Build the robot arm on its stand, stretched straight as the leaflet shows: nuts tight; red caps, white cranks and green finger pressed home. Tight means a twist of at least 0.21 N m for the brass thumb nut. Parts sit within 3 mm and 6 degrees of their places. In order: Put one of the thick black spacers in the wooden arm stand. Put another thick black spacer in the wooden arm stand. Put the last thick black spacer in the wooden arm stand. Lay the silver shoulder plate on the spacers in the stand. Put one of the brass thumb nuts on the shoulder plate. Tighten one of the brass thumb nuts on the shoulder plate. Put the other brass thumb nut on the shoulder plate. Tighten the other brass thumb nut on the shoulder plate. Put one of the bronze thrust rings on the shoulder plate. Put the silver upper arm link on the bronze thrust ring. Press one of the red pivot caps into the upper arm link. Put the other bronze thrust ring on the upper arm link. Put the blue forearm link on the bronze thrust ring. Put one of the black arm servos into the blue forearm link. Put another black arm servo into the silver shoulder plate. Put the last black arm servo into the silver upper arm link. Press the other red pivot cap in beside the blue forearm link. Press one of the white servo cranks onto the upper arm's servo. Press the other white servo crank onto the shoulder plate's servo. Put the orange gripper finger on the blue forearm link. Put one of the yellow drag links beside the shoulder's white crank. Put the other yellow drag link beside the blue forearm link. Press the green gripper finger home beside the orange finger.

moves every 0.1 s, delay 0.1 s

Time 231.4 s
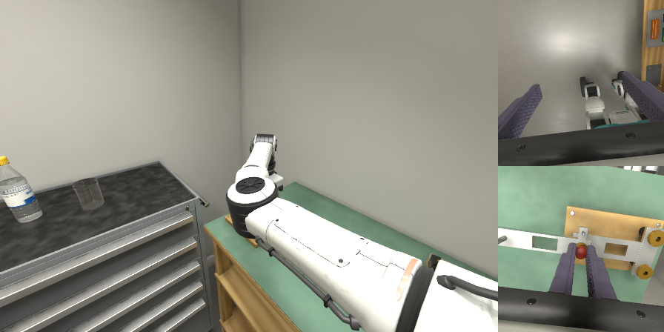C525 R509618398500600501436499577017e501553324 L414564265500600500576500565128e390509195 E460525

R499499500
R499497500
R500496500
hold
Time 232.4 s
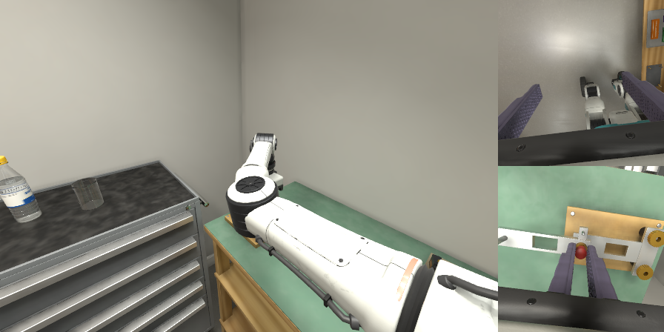C525 R509618398500600500436500577026e501553323 L414563265500600500576500565128e390509194 E460525

R501499499
R501493500
R502486499500502500500
R511483495500511500500
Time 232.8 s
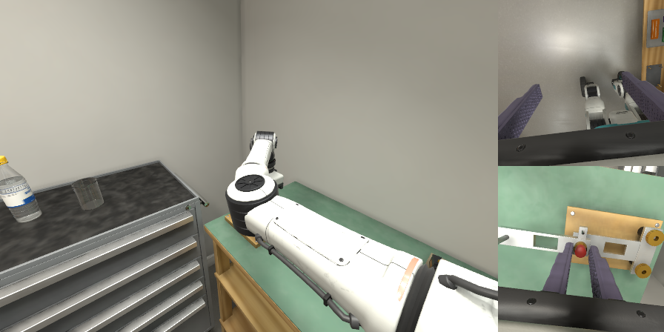C525 R509616398500600500436500577026e501552323 L414563264500600500576500565128e390509194 E460525

R522484490500520500500
R530489488500528500500
R533494486500532500500
R534499485499533500500
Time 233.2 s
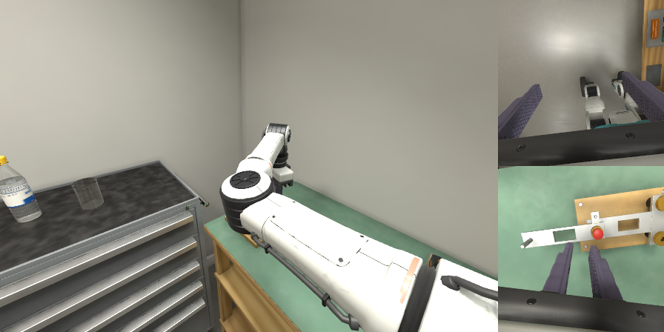C525 R520610394500600501465499594026e499550322 L414563264500600500576500565128e390509195 E460525

R535501485499533500512
R536502485499533500500
R535502485500533500500
R535502485500533499500
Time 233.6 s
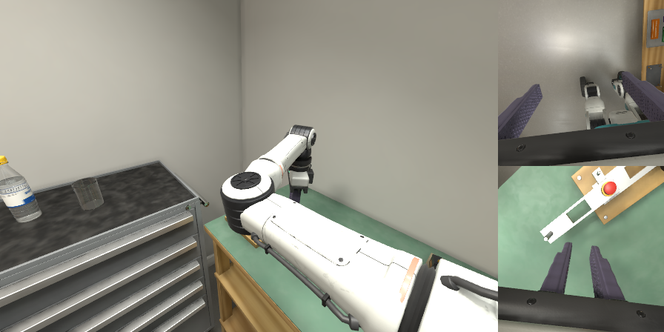C525 R535610387499600500515500599038e499550322 L414563264500600500576500565128e390509194 E460525

R535502485499533499500e507506504
R535502486499533500500
R535502486500533500500
R535502485500533500500
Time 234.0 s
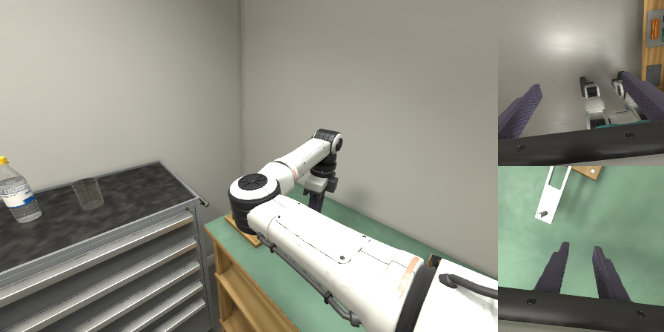C525 R551611381499600500562500579038e502552324 L414564265500600500576500565128e390509194 E460525

R535502485499533499500
R535502485499533499500
R535502485500533500500
R535502485500533500500
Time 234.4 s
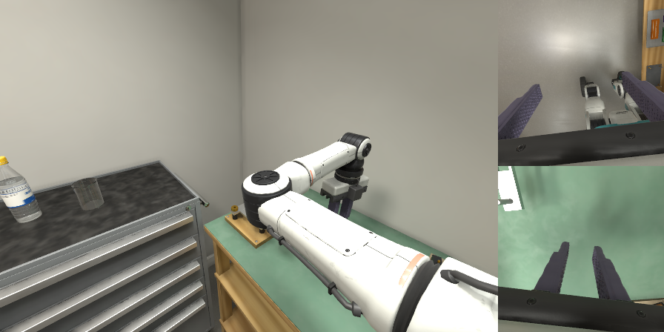C525 R566612375500600500592500539038e507552327 L414564264500600500576500565128e390509194 E460525

R535502486500533500500
R534502486500533499500
R535501486500533499500
R535501485500533500500
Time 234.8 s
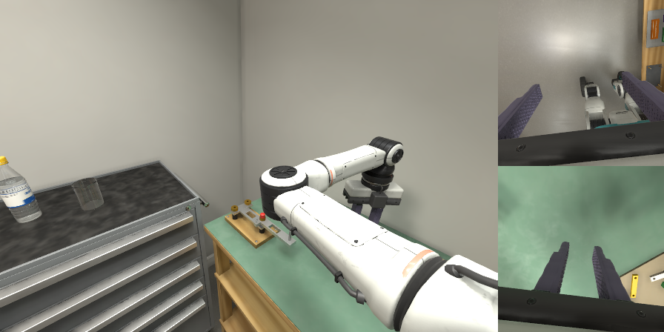C525 R581613368500600500599500489038e515552332 L414564264500600500576500565128e390509194 E460525

R535502485500533500500
R534502485500533500500
R534502486500533500500
R535502486499533499500
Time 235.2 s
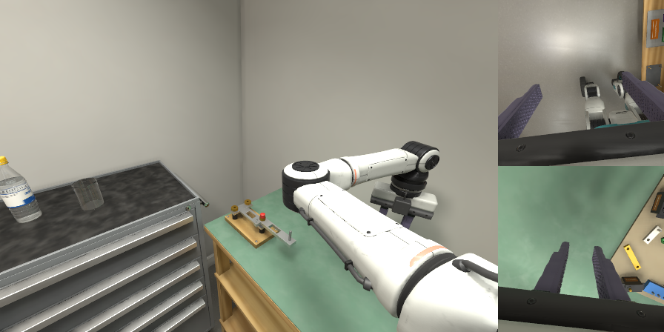C525 R597614362499600500581501441038e525551336 L414564264500600500576500565128e390509194 E460525

R535502485499533499500
R535502485500533500500e530501505
R535502485500533500500e530502503
R535502485500533499500e530501502
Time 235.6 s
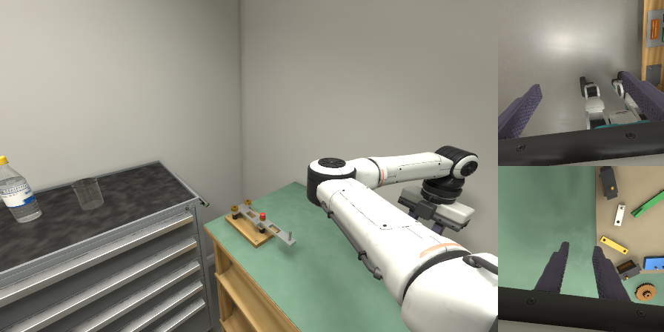C525 R613615356499600500542500409038e538551339 L414564264500600500576500565128e390509194 E460525

R535502486500533499500e530499501
R535501485500534500500e533498500
R535501485500534500500e532499498
R535502486500533499500
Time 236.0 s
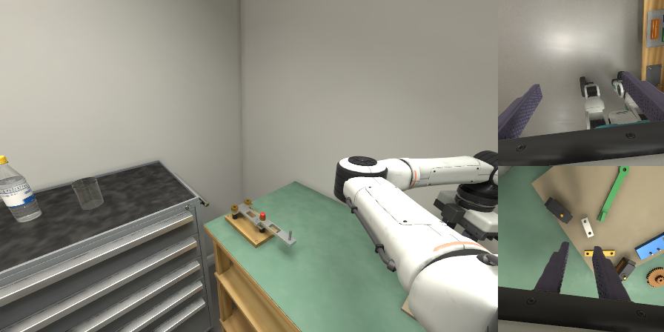C525 R628615350499600500492500400038e552550340 L414563264500600500576500565128e390508194 E460525

R535502486500533499500
R535502485500533499500
R534502485500533499500
R534502486501533500500
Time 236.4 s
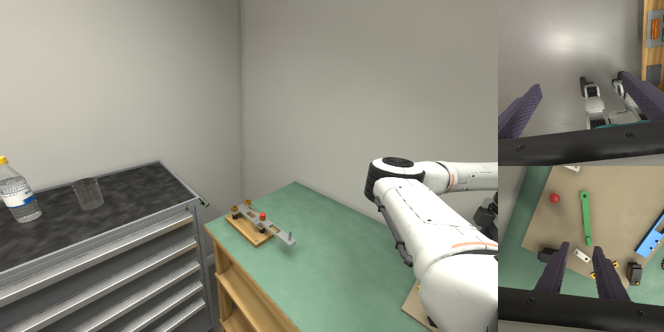C525 R644616343500600499445499417038e567550338 L414564264500600500576500565128e390509194 E460525

R535501486501533500500
R535501485500534499500
R535502485500534499500
R535503485500533499500
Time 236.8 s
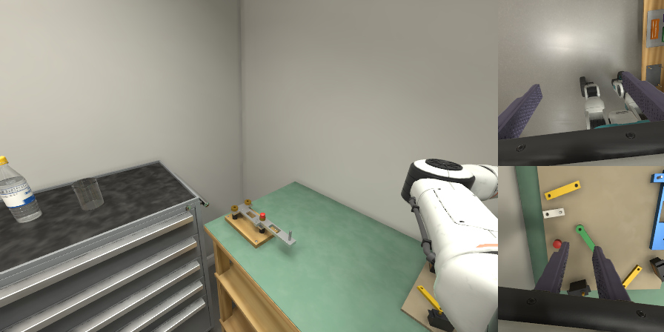C525 R659617337500600500411499455038e582548333 L414564264500600500576500565128e390509194 E460525

R534503486500532499500
R531504487500530500500
R527505489501526500500
R522507491501521499500
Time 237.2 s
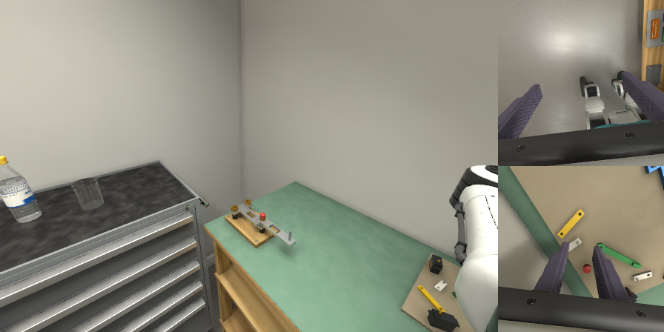C525 R673619331499600499400499500038e598547323 L414564264500600500576500565128e390509194 E460525

R517509493500516499500
R511509496500510500500
R506508498500505500500
R502505500500502499500
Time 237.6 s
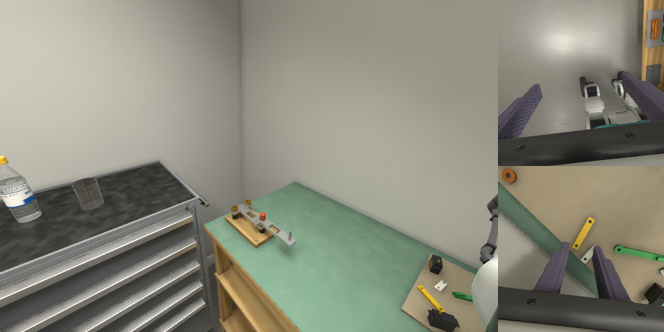C525 R680622329499600500402499521038e606546315 L414564264500600500576500565128e390509194 E460525

hold
hold
hold
hold
R500500500 B492500500
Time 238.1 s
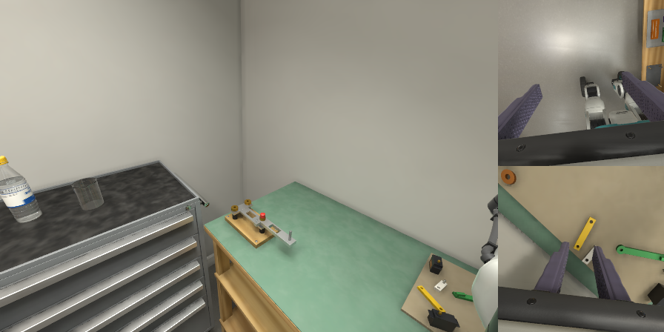C525 R680623329500600500402500522038e607546315 L414564264500600500576500565128e390509194 E460525

B478500500
B463500500
B452500500
B445500500
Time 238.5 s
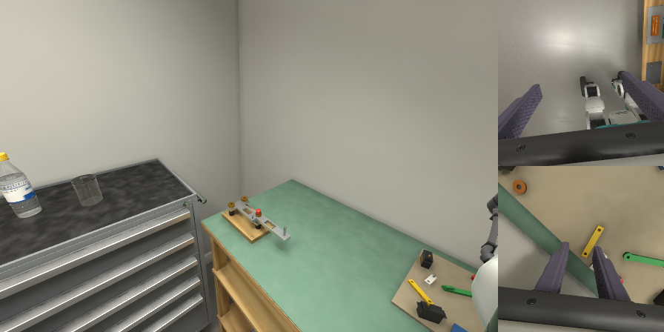C525 R680623329500600500402501522038e607546314 L414564264500600499576500565128e390509194 E460525

B444500500
B448500500
B457500501
B470500501
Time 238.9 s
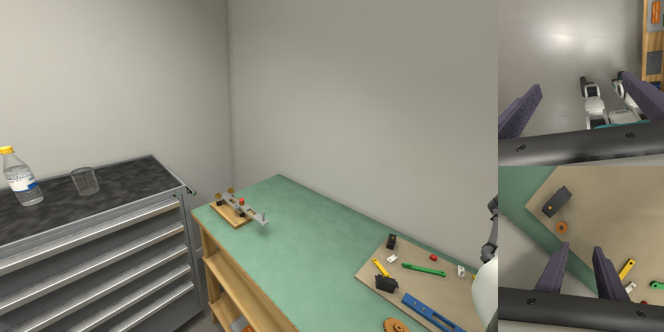C525 R680623329500600500402500522038e606546315 L414564265500600500576500565128e389509195 E460525

B485500500
hold
hold
hold
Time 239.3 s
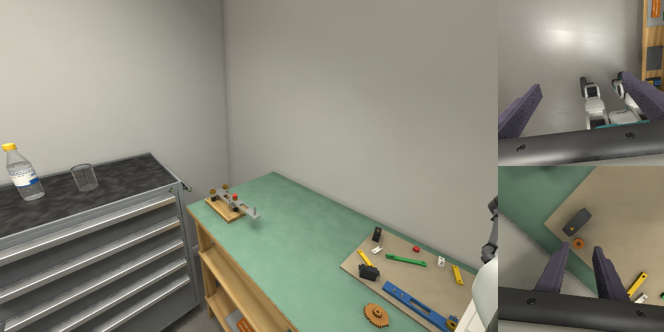C525 R680623329500600500402500522038e606546315 L414564265500600500576500565128e389509195 E460525

hold
hold
hold
hold
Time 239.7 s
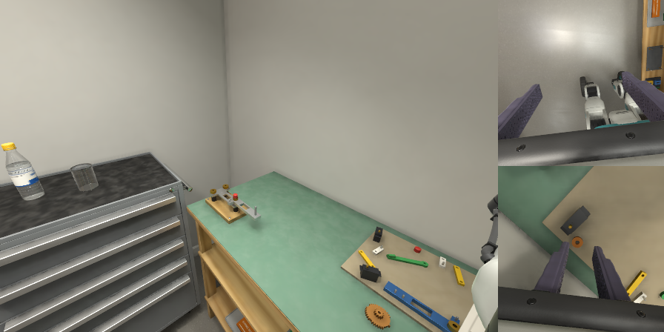C525 R680623329500600500402500522038e606546315 L414564264500600500576500565128e390509194 E460525

R501505500
R502511501
R504519501
R505525502
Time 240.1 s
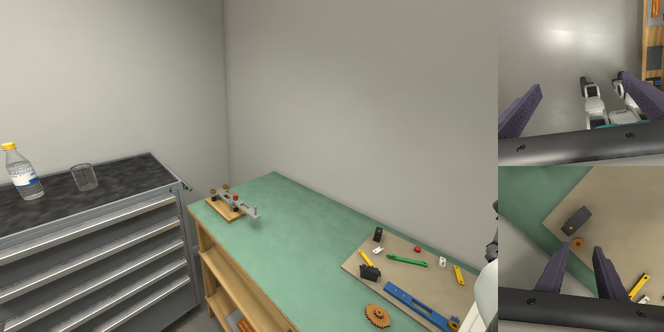C525 R680627329500600500402500522038e608546313 L414564264500600500576500565128e390509194 E460525

R504523501
R502519501
R500513501
R500508500
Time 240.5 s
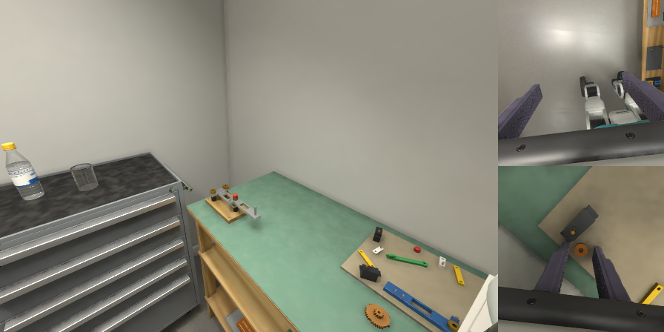C525 R681636329500600500402500522038e613548307 L414564265500600500576500565128e390509194 E460525

hold
hold
hold
R500500500500500500462
hold
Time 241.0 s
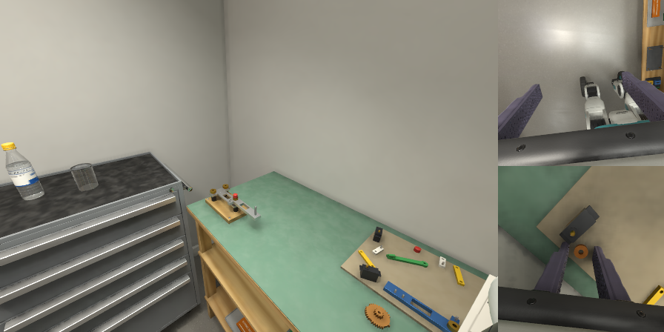C525 R682637329500600500402500522038e613549306 L414564264500600500576500565128e390509194 E460525

hold
hold
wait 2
R500499500
R500495500
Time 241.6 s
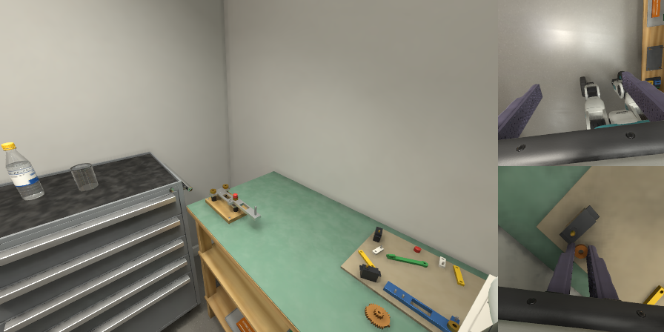C525 R682637329500600500402500522019e613549306 L414564264500600500576500565128e390509194 E460525

R500488500
R500479500
R500474501
R499478500
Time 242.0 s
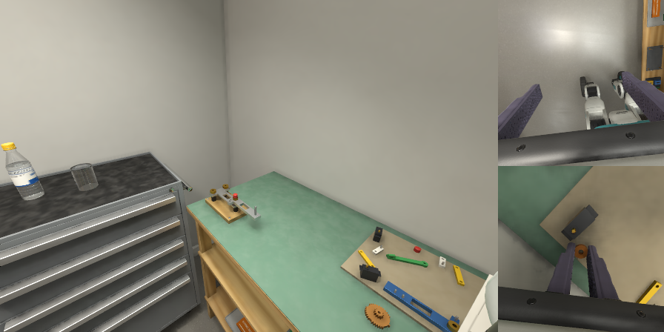C525 R682632329500600500402500522019e611547308 L414564264500600500576500565128e390509194 E460525

R499486500
R500494500
hold
hold
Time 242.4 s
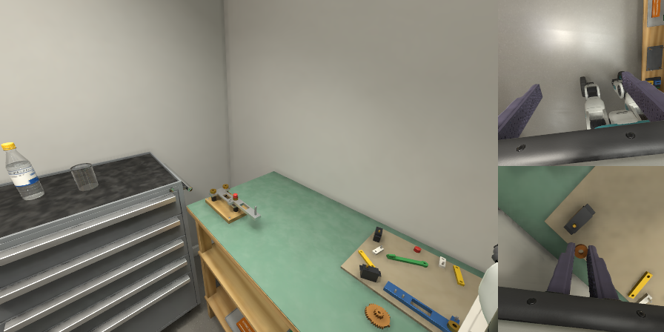C525 R682625330500600500402500522019e609546311 L414564264500600500576500565128e390509194 E460525

R497494501500499500500
R491488503500496500500
R476487510500490500500
R462487517500485500500
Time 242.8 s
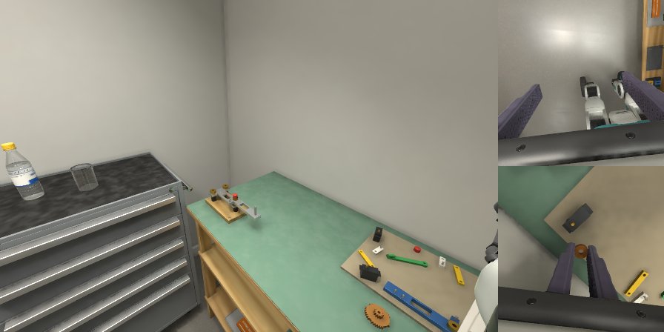C525 R680623330500600500402500519019e607547314 L414564265500600500576500565128e390509195 E460525

R450489523499481500500
R444492524499478501500
R442494525500477501500
R441495525499476501500
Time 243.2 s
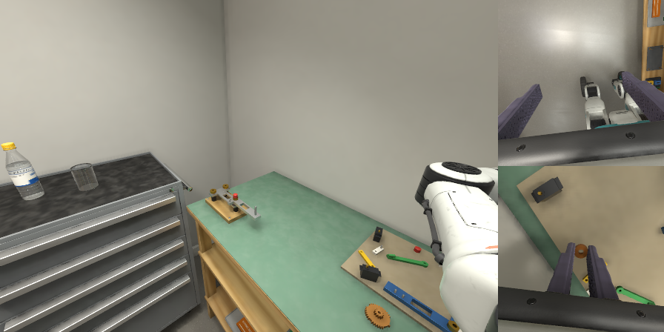C525 R660618339501600501400501491019e584549331 L414564264500600500576500565128e390509194 E460525

R441496525499476501500
R441496525499477502500
R442495525499477502500
R442495524500476501500
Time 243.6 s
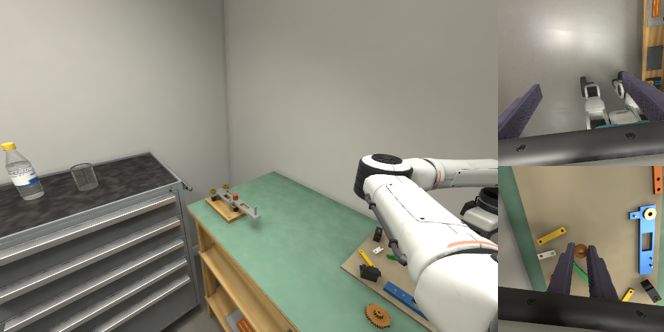C525 R634616350501600501410501457019e559548339 L414564264500600500576500565128e390509194 E460525

R442495524500477501500
R442495525500477501500
R442495525500477501500e453501492
R442495525500477500500
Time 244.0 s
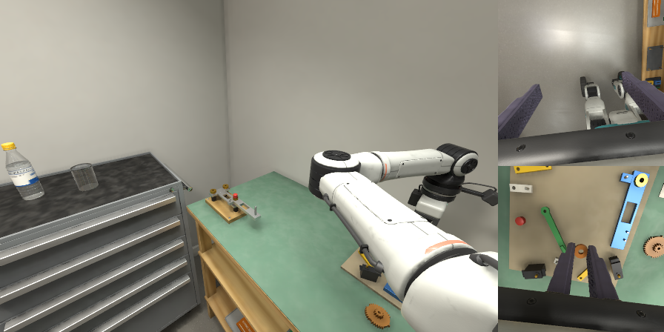C525 R608613360500600501431501428019e536547339 L414564264500600500576500565128e390509194 E460525

R442495525500477500500
R442495526500477501500
R443495526500476501500
R443494525500476500500
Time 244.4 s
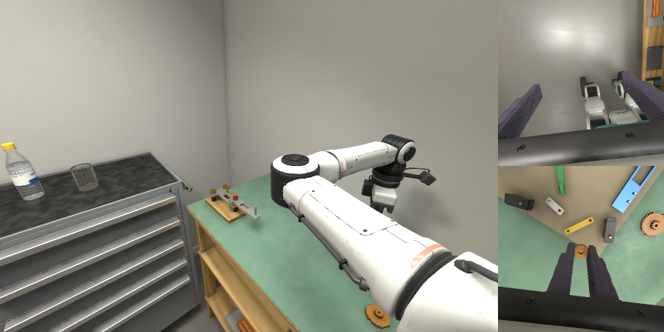C525 R583611371500600501460501408019e517547333 L414564264500600500576500565128e390509195 E460525

R442494525500477500500
R442495525501477501500
R443495525501477501500
R443494526501477501500
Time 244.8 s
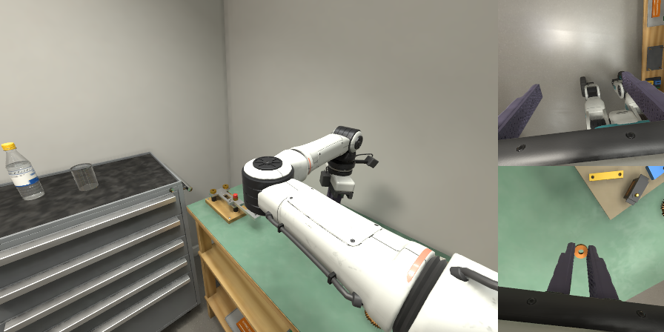C525 R557609382500600501495501400019e506545327 L414564264500600500576500565128e390509194 E460525

R442494526501477501500
R442495525501477500500
R443495525501477500500
R445495525501478501500
